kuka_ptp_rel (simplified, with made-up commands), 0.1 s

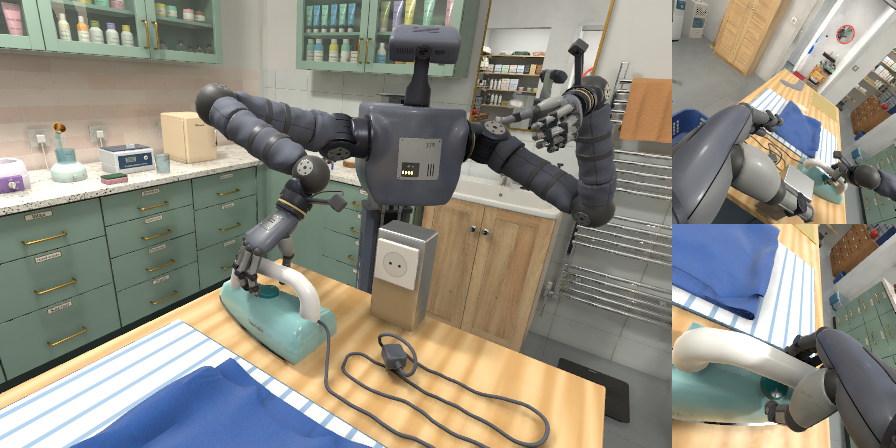R joints -48 112 36 120 60 -82 112, 474 -416 96, 0 0 -100, 52 -85 0, 46, tips 14 16 124, 21 77 125, 4 78 125, -12 78 122, -27 82 109. L joints 61 32 -15 124 -102 82 -91, 452 56 404, -12 -92 -37, -99 11 3, 96, tips 15 12 123, 21 -106 124, 4 -106 125, -13 -107 122, -28 -104 102. Torso joints 673. Camera 1126 -423 468, -92 18 -36, 17 98 6

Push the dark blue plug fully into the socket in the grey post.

R: PTP_REL {A1 0.89, A2 -1.09, A3 -0.35, A4 0.39, A5 -0.69, A6 1.02, A7 -2.76}
R: GRIP(63.5)
